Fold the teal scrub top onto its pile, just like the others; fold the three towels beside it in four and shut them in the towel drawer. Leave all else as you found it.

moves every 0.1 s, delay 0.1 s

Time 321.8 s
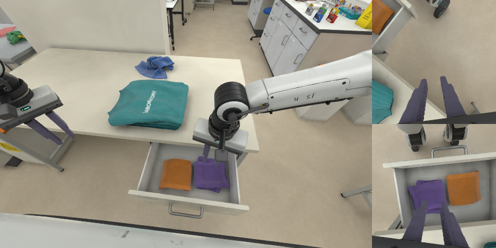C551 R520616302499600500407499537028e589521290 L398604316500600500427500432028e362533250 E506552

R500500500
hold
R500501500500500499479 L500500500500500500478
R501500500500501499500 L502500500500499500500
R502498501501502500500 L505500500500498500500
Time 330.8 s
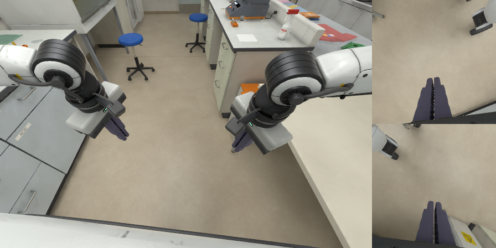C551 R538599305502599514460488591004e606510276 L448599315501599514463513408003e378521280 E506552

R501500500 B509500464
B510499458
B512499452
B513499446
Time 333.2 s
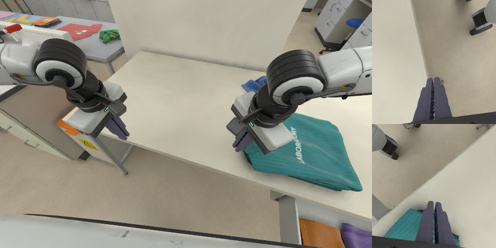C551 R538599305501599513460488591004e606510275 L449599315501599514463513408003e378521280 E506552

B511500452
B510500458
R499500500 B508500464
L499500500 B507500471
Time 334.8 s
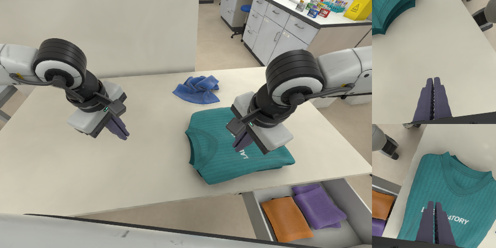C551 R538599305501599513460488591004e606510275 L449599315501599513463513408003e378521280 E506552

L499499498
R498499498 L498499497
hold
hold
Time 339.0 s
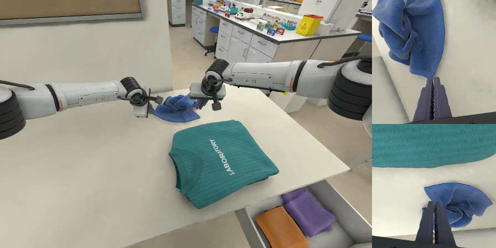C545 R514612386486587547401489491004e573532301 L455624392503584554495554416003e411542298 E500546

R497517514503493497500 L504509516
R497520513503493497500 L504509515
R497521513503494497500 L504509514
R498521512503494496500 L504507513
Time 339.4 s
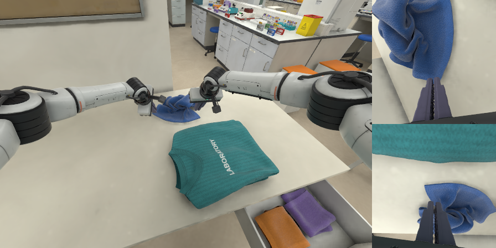C545 R512619392485586548402493480004e567539302 L457628399504584554495554416003e420547300 E500546

R498521510503495496500 L503508511
R498520509502496497500 L502508510
R499518508502497498500 L502508508
R499514505502498499500 L502506505
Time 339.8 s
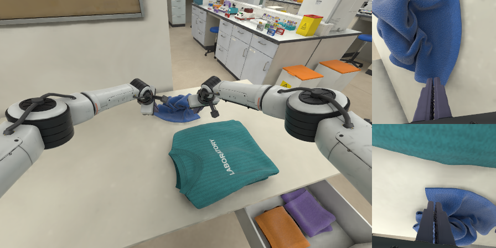C545 R511628397485585550404499473004e560547302 L458631404504584554495554416003e428552301 E500546

R499511504 L500506503
R500509503 L500505502
R499509502 L500506501
R500507502500500500500 L501506501
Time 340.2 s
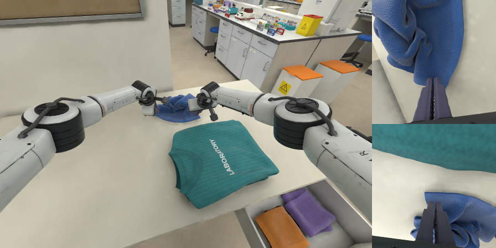C545 R511633398485585551404500472004e555552301 L458634405504584554495554416003e433554301 E500546

R499507501 L501505501
R500505501 L500503501
R500503501500500500497 L500503500
L500503500
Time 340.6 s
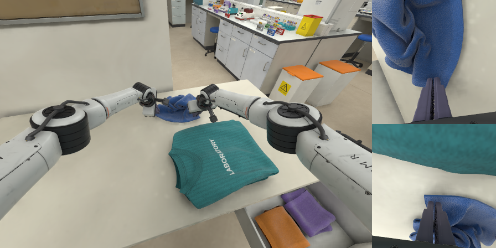C545 R511635399485585551404500472004e552555300 L459635406504584554495555416003e436556301 E500546

hold
R500502500500500499509
hold
hold
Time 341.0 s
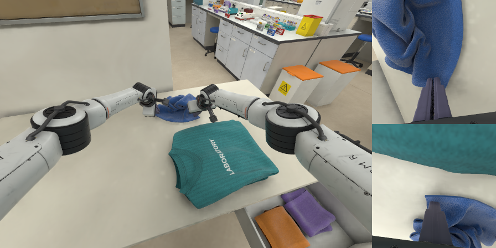C545 R511635399485585551404500472000e552555300 L459635406504584554495555416003e436556301 E500546

hold
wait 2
R498502499 L498503499
R496502498 L496503497
R493502496499499500500 L492503495500499500500
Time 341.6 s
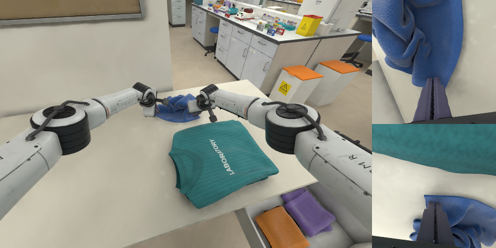C545 R511635399486585551404501472003e551555300 L458635406504584555495555416002e434556301 E500546

R490502495 L488502492
R486502493500498500500 L484503489499498500500
R484502492500498500500 L482503487
R482502491500498500500 L480503485499498501500
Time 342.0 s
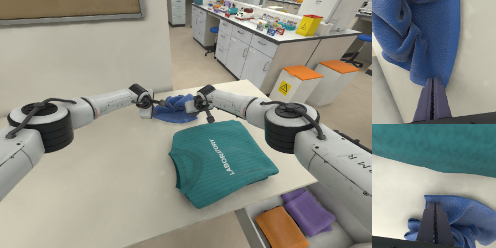C545 R507635397485585551405501470003e551554300 L454635403503584555496555417002e426554300 E500546

R480502490499498500500 L478503483500498500500
R479502489499497500500 L476503482499498500500
R478502488 L475502481499497500500
R477502488500497501500 L475503481499497500500
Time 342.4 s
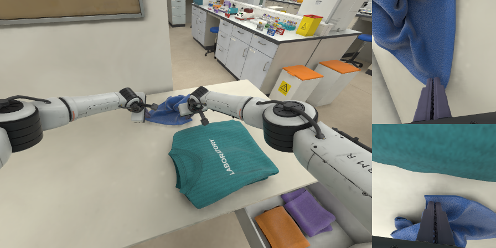C545 R499635393483585550406501467003e550553300 L446635396501583555498555417002e413550298 E500546

R476502488 L474503481499497500500
R477502488499497500500 L474502481
R478502488 L475502481499498500500
R479502489500498500500 L476503482499497500500
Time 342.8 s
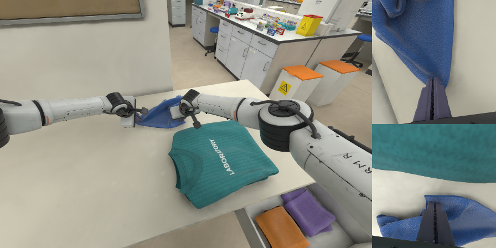C545 R490635389481585550407500464003e547553300 L435635388499583555502555417003e401547293 E500546

R480502490500497500500 L478503483499497501500
R481502490 L479502485499498501500
R483502491499498500500 L481502486499498500500
R486502492 L483503488e488495491
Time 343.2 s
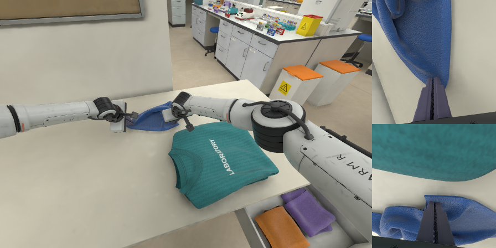C545 R481635385479584549408500461003e543552299 L426635382497584555504555417003e392546288 E500546

R488502493 L487502490500498500500
R492502496500499500500 L490502492
R495502497 L493503495
R497502498
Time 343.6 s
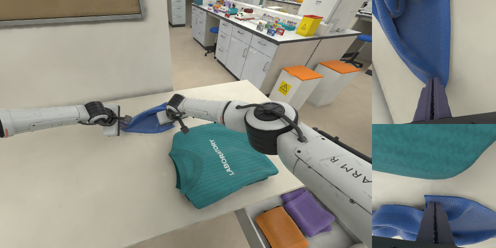C545 R476636382479585549409501459003e540553299 L420636377496583555506555417002e388545284 E500546

R498502499
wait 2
R500502500
R501502500 L500502500 B500500502
R502502500 L502502500499500500500 B500500505
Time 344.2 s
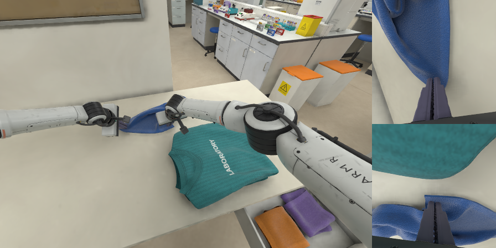C545 R476636382479585549409501459003e540553299 L420636377496583555506555417002e388545284 E500546

R503502500 L503502501 B500500507
R505502500499501500500 L504502502499501500500 B500500509
R508502500 L506502503 B500500511
R510502501500502500500 L509502504500502500500 B500500513
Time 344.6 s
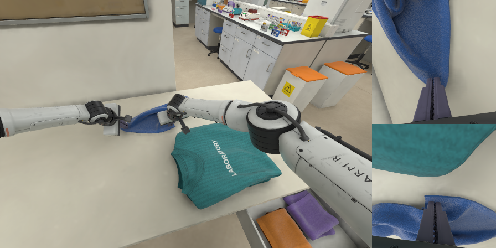C545 R478636382479585549408500460003e541552299 L422636378497584554506555416002e389545285 E500546

R512502501500502500500 L512502505500502500500 B500500514
R514502501500502500500 L514502506500503501500 B500500516
R517502502499503500500 L516503507500503501500 B500500518
R518502501499503500500 L517502508499503500500 B500500519
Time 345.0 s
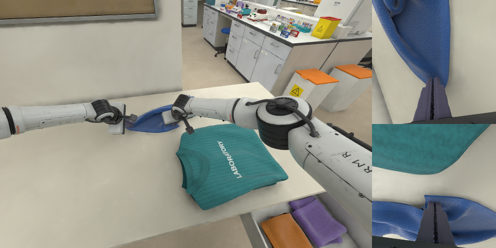C545 R484636383481584550407500463003e546551300 L428636380498583555502555417002e392545288 E500546

R520502501500503500500 L519502508499503500500 B500500520
R522502501500504500500e516491503 L521502508500504500500 B500500522
R523502501499504500500 L524502508500504500500 B500500523
R524502500499504500500 L525503509500504500500 B500500523
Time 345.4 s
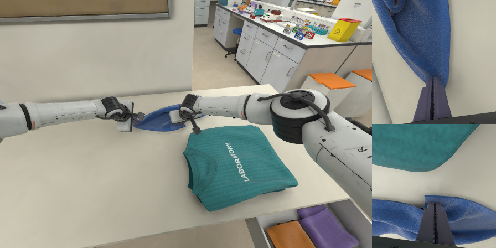C545 R494636383484585551405500468003e554547302 L438636384502584555497555416002e399547292 E500546

R527502500500505500500 L526503509499504500500 B500500523
R528502499500505500500 L527502508499504500500 B500500523
R528502499499505500500 L527502508500505500500 B500500524
R528502499499504500500 L528502507500505500500 B500500524
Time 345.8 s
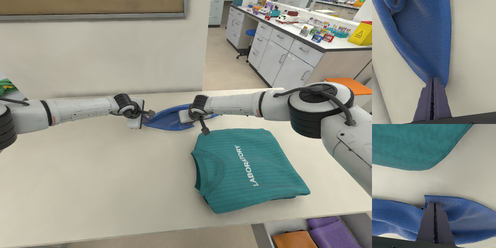C545 R504636383487584552403500474003e561545302 L448636388505584554493555417002e406548296 E500546

R528502498499504500500 L528502507500505500500 B500500523
R528502497500505500500 L528503507500505500500 B500500521
R528502497500505500500 L528502506500504500500 B500500521
R527502497499505500500 L528502505499504500500 B500500520
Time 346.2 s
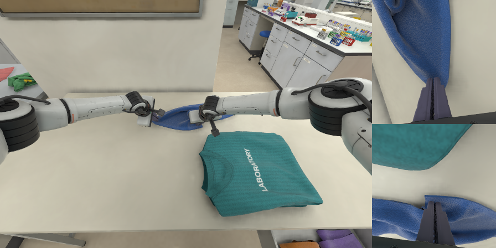C545 R516636382490584553402500481003e570543301 L460636391509583554487555418003e414550298 E500546

R526502497499504500500 L527503505499504500500 B500500519
R525502496500504500500 L527502504500504500500 B500500517
R524502496500504500500 L525502503500504500500 B500500515
R523502497499504499500 L524502503500504500500 B500500513
